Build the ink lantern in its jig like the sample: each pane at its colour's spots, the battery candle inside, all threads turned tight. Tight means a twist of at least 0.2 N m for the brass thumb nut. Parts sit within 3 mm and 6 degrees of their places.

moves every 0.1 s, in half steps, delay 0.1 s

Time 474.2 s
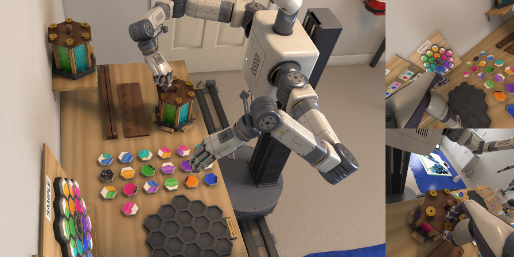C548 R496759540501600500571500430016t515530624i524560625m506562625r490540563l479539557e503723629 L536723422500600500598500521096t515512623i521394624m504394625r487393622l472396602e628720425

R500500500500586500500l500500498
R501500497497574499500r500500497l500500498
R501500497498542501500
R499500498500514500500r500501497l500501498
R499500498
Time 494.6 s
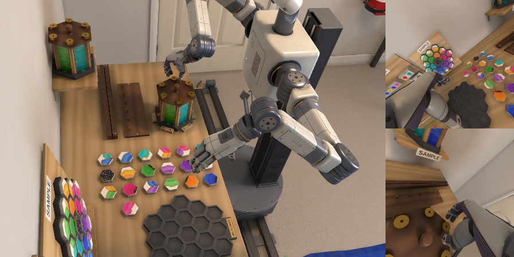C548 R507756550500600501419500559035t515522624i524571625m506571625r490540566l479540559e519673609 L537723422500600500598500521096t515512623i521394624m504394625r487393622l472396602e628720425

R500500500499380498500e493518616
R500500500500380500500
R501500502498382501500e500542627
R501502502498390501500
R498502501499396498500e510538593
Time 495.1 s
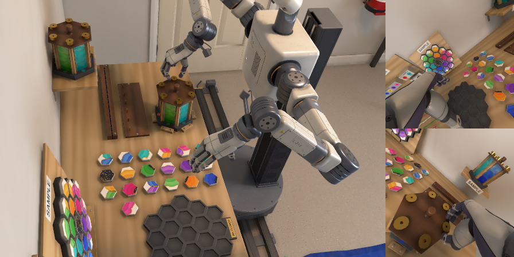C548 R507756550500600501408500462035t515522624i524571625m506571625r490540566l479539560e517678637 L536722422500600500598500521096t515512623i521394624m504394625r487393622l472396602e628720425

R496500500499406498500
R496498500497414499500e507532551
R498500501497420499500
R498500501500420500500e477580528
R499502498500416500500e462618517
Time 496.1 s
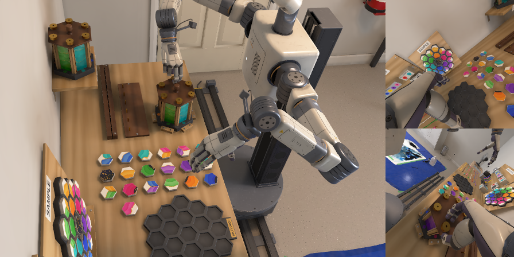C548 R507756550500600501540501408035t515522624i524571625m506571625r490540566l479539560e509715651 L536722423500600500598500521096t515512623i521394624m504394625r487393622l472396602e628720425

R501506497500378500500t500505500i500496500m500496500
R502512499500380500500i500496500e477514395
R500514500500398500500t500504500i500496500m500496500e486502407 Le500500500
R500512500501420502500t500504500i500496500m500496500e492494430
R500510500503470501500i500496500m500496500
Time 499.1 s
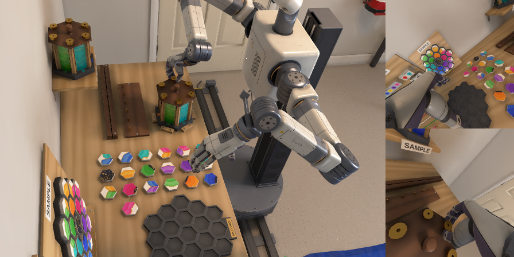C548 R507759550500600500446500584019t514529624i524564625m506563624r490542556l478542551e515680604 L537722422500600500598500521096t515512623i521394624m504394625r487393622l472396602e628720425

R498498501500544500500t500497500i500503500m500503500
Rt501495500i500506500m500505500
Ri500505500
R502502499501500497500m500504500r500499502l500499501
Rt500498500i500502500m500503500r500497503l501498505
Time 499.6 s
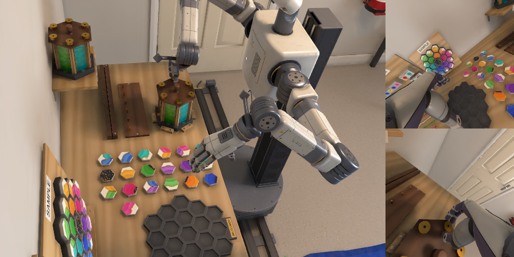C548 R507758550499600500480500598027t514525624i524568625m506567624r490542556l478542551e518677599 L536722422500600500598500521096t515512623i521394624m504394625r487393622l472396602e628720425

Ri500502500r500498506l500499504
R500496500500486500500m500502501r500499504l501498504
R500490500500462500500t501499500r500500503l500499505
R501486502500432500500r500500502l501499504
R501486502500404500500r500500502e509472546
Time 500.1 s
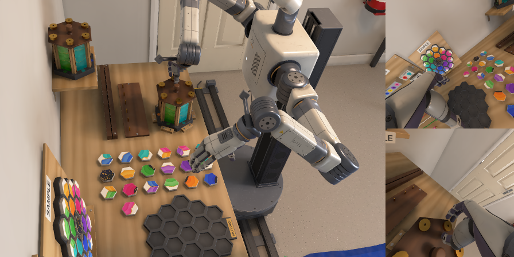C548 R507758550500600500470500595034t514523624i524571625m506571625r490540562l479539556e519676599 L536723422500600500598500521096t515512623i521394624m504394625r487393622l472396602e628720425

R500488500498386501500r500500502e508474565
R500494500498380501500r500500502l500500501e501484581
R500498500500380500500r500500502
R500500500500378500500e493510610
R500500500500378500500r500500501
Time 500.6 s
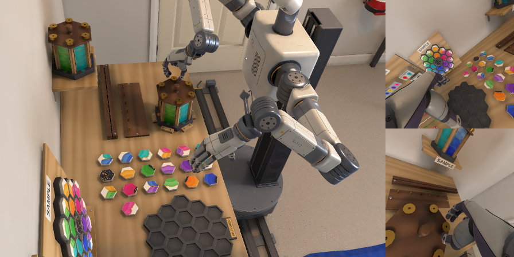C548 R507756550500600500406500533034t515522624i524571625m506572625r490540565l479539559e519672616 L537722422500600500598500521096t515512623i521394624m504394625r487393622l472396602e628720425

R501500502500380500500e495536626
R501500502500386500500
R499500503497394499500e507540602
R498502501497402499500e510534582
R496500500497410499500
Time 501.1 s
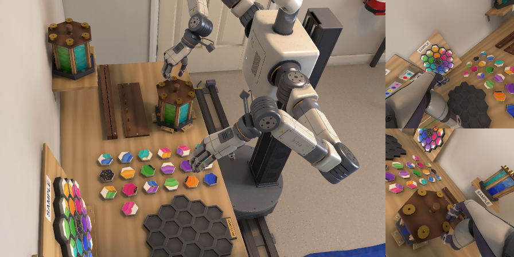C548 R508756550500600501421501439034t515522624i524571625m506572625r490540566l479539560e518680644 L536722422500600500598500521096t515512623i521394624m504394625r487393622l472396602e628720425

R497500499499418498500
R497500499500422500500e487558533
R497500499500420500500e471594526
R498502501500416500500e461622515
R498502501500410500500e457634495
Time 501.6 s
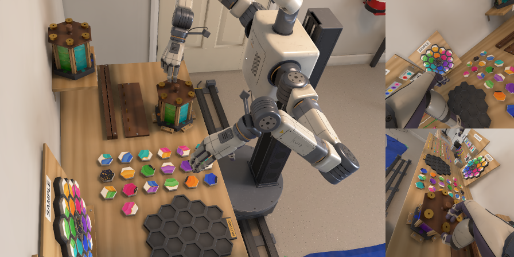C548 R507756550500600501481501402034t515522624i524571625m506572625r490540566l479539560e516693655 L537723422500600500598500521096t515512623i521394624m504394625r487393622l472396602e628720425

R498502501500398500500e458616465
R500502500500386500500
R499500498500380500500
R501502497500378500500t500504500i500496500m500495500
R501508497500378500500e472518395
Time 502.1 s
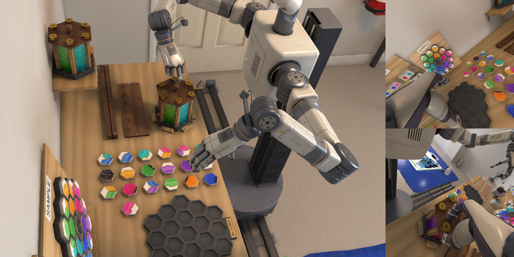C548 R507756550500600500564500423034t515522624i524571625m506572625r490540566l479539560e506718645 L536722422500600500598500521096t515512623i521394624m504394625r487393622l472396602e628720425

R500514500500382500500i500496500m500495500e480506392 Le500500500
R500514500503402501500t500503500i500496500m500495500e488502413
R500512500503430501500t500503500i500496500m500495500e494500436 Le497506499
R499504498501486502500i500496500
R500504500503540501500t500503500
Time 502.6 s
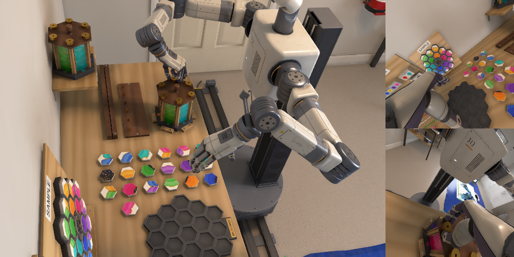C548 R507758550501600499600499500023t515527624i524565625m506564626r490540566l479539560e502721623 L536722422500600500598500521096t515512623i521394624m504394625r487393622l472396602e629719425

R499500503501584502500t500502500i499500500m500499499e508496572
R499500503501608502500t500506498i499498499m500497498r500501498l500501498
R499500503501622502500t501509498i499496499m500496498r500500497l501500497
R500498500500624500500m500495498l501501497e531482608
R500498500498620501500i500496499m500494498r500500497l501501497
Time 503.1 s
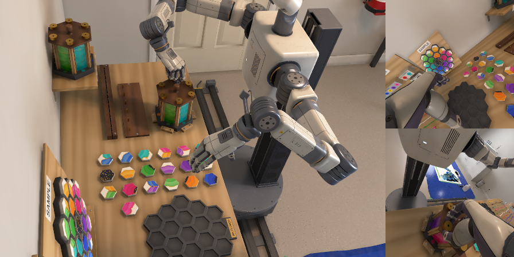C548 R507759550500600501579501439020t514529624i523564625m506563625r490540564l479539558e505721639 L536722422500600500598500521096t515512623i521394624m504394625r487393622l472396602e628721425

R500498500498616501500t502508498r500500497e536442576
R502500499498606501500i500495499m499493498l500500498
R502498499498596501500t502509498r500500497l500500498
R502498499498590501500
R500498500498588501500i499497499m500495498r500501497l500501498e513438495
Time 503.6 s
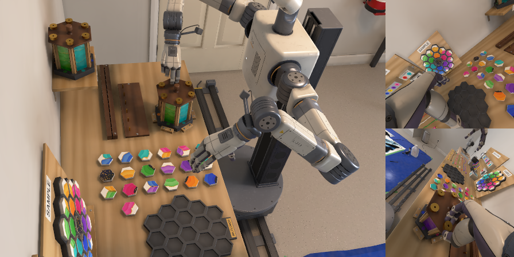C548 R507759550500600501498501400019t515529624i524563625m506562625r491540560l479540554e512709656 L536723422500600500598500521096t515512623i521394624m504394625r487393622l472396602e628720425

R500498500501588502500
R502498499501592502500e497444458
R502500499501598502500t502509498i499496499r499501499l500501498
R502500499501604502500
R499498498501612502500e482454393
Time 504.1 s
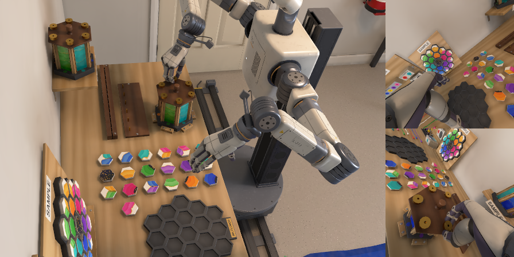C548 R507759550501600500428501430019t515529624i523563625m506562625r490541557l479541552e512697649 L536723422500600500598500521096t515512623i521394624m504394625r487393622l472396602e628720425

R499498498500618500500m500494498r500501499
R499500498500622500500e493464370
R499500498503624501500
R502500499504622500500e504480383
R502500499504624499500e519466394
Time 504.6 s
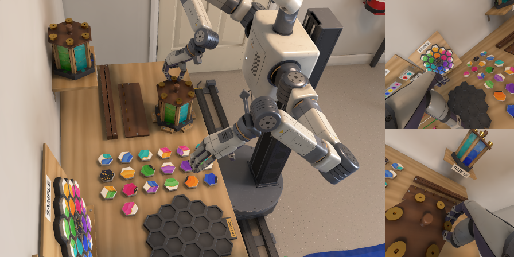C548 R507759550500600499402501522019t515528624i523563625m506562625r490542556l478542551e509688622 L536722422500600500598500521096t515512623i521394624m504394625r487393622l472396602e628720425

R500500500502622499500e535448407
R500498500503618501500t501504499i500499500m500498500e541446418
R500498500503598501500t500499500i500501500m500501500e538458436
R499498498500574500500t499495501i500504501m500503501
R500498500500542500500t499494500i500505500m500505500
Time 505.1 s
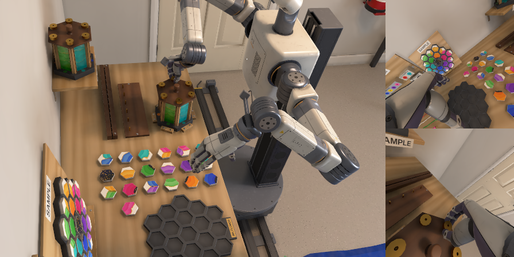C548 R507759550500600501465499594015t516531624i523561625m506561625r490542556l478542551e517679600 L537723422500600500598500521096t515512623i521394624m504394625r487393622l472396602e628720425

R500500500499516498500t500492500i500507500m500507500r500500501
Rt500494500i500508500m500510500r500499502l500499501
Ri500506500m500507500r500498506l500498505
Rr500498505l500498504
R500496500500484500500i501500500r500499503l501498504e508488503
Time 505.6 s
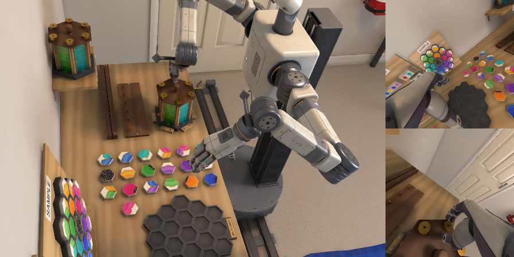C548 R507758550500600500483500599034t515522624i523571625m507572626r490541558l478541552e517679599 L537722422500600500598500521096t515512623i521394624m504394625r487393622l472396602e628720425

R500490500500458500500r500499503l501498503
R501486502500428500500r500499503l501499503
R501486502500400500500r500500502
R501490502500384500500r500500502e504478565
R500496500498380501500l500500501e501484579
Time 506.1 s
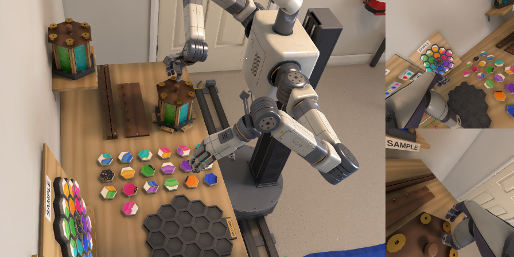C548 R507756550500600500443500582035t515522624i524571625m507572625r490540564l479538558e519675604 L537723422500600500598500521096t515512623i521394624m504394625r487393622l472396602e628720425

R500498500498380501500r500500502
R500500500500378500500
R500500500500378500500l500501501e494526622
R501500502500378500500
R499500503500384500500e502544621
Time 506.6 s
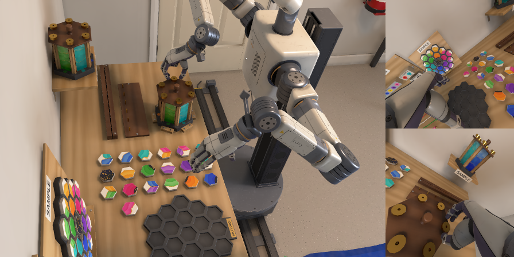C548 R507756550500600501400500492035t515522624i524571625m507572625r490540566l479538559e517675628 L537723422500600500598500521096t515512623i521394624m504394625r487393622l472396602e628720425

R499500503500392500500e509538602
R498502501497400499500e511532579
R497500499497410499500
R497500499499418498500
R496500500499422498500e483568534
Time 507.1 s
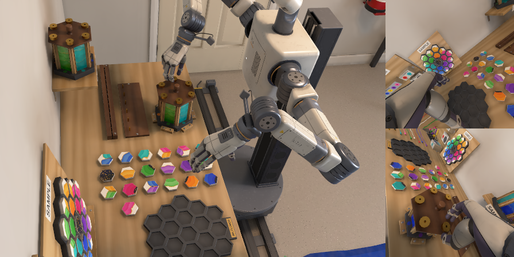C548 R508756550500600501445500416035t515522624i524571625m507572625r490540566l479539559e519684651 L537722422500600500598500521096t515512623i521394624m504394625r487393622l472396602e628720425

R497500499499420498500e470602527
R498502501500418500500e462624513
R498502501500410500500e460628492
R498502501500398500500e460612464
R500502500500384500500 Le498500501
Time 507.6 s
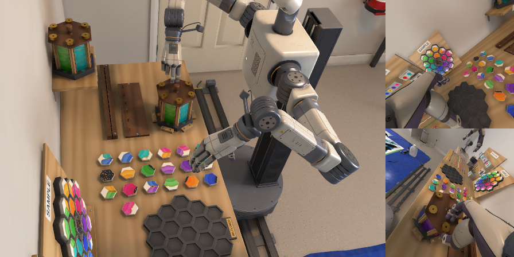C548 R507756550500600501511501401035t515522624i524571625m507572625r490540566l479539559e512708655 L536722422500600500598500521096t515512623i521394624m504394625r487393622l472396602e628720425

R501500497500380500500
R501502497500376500500t500505500i500495500m500495500
R499508498500376500500e472512389
R499514498500382500500i500495500m500495500e480506392
R500514500501402502500t500504500i500495500m500495500e488502413
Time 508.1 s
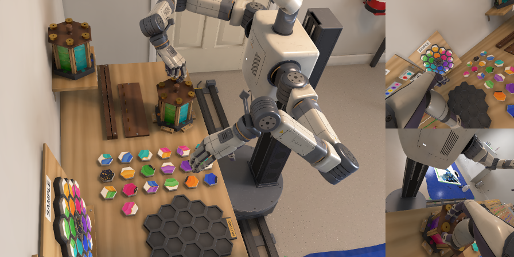C548 R507756550500600500590500457028t515525624i524568625m507569625r490540566l479539559e504721634 L536723422500600500598500521096t515512623i521394624m504394625r487393622l472396602e628720425

R500510500501436502500t500504500i500496500m500495500e495500442 Le500500500
R500506500503492501500t500501500i500499500m500499500e499498492
R500504500503546501500t500505499i499499499m500499499r500501498l500500499 Le497506499
R499500503501588502500r500500497l500500497e509500580
R500502504501610502500 Le493510498
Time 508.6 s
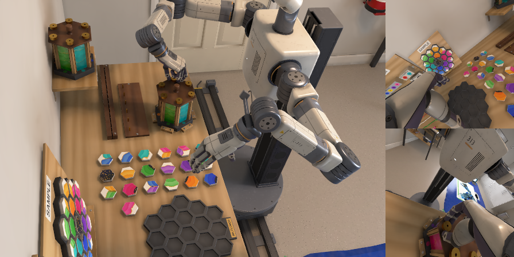C548 R507758550500600500599500489022t515527624i524564625m507564625r490540566l479539559e502722625 L536722422500600500598500521096t515512623i521394624m504394625r487393622l472396602e629719425

R501498502500620500500t501506498i500497499m500497499r500500497e525486610
R500500500500622500500t501506499i500496500m500495499r500500497l501501498
R499498498498620501500t502507498l501501498e535460590
R499500498498616501500t502508498i499496499m499494498r500500497l501501498e536444576
R500500500498606501500l500500498
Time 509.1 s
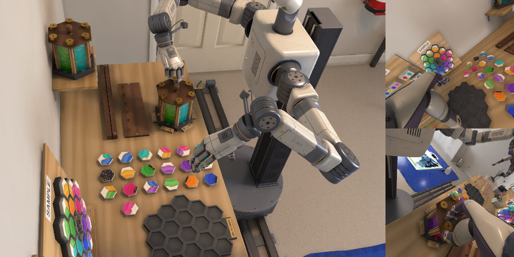C548 R507759550500600501547501411019t514530624i524563625m507564625r490540561l479540555e508718649 L536723422500600500598500521096t515512623i521394624m504394625r487393622l472396602e628720425

R500498500498596501500t501508498r500501497l500500498
R500500500498590501500i499496499m500496498l500500498e517446511
R499498498500588500500e510440492
R499498498500588500500r499501498l500501498
R499500498500592500500e494452457
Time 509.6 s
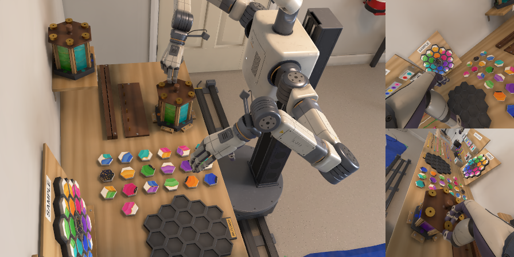C548 R507759550500600500467500406018t515530624i524563625m506564625r490541558l479540553e513704656 L536722422500600500598500521096t515512623i521394624m504394625r487393622l472396602e628720425

R500500500500600500500
R498500501500606500500m500496499r500502499l500501499
R499500498500614500500e482456391
R500498500500620500500
R500498500500624500500
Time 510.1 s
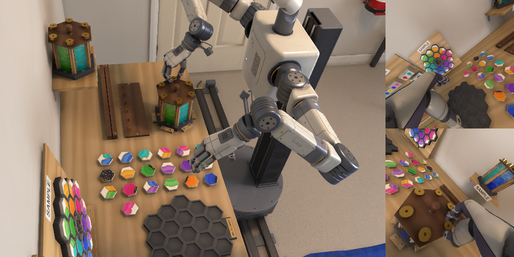C548 R507759550501600500407501463018t515530624i524563625m506564625r490543556l478542551e510693639 L537722422500600500598500521096t515512623i521394624m504394625r487393622l472396602e628720425

R500500500502624499500e502468377
R500500500502624499500e515460383
R500498500503622501500e526454396
R501500502503622501500e534452410
R501500502500616500500t500505499i499497499m500497499e537456424
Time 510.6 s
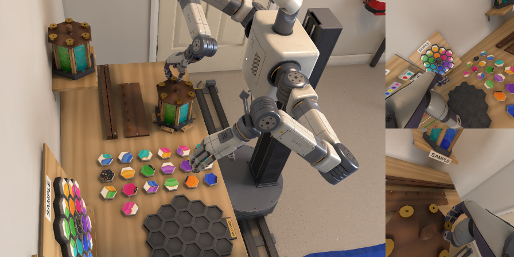C548 R507759550500600500421500562018t515530624i524563625m506564625r490543556l478542551e512684611 L536722422500600500598500521096t515512623i521394624m504394625r487393622l472396602e628720425

R501498502500598500500t500501500i500499500m500499500e535462441
R500498500500570500500t500499500i500502500m500502500e524478463
R500498500500538500500t500497500i500504500m500504500
Rt501494500i500507500m500507500r500499501l500500501
Rt501493500i500507500m500507500r500498504l500498504
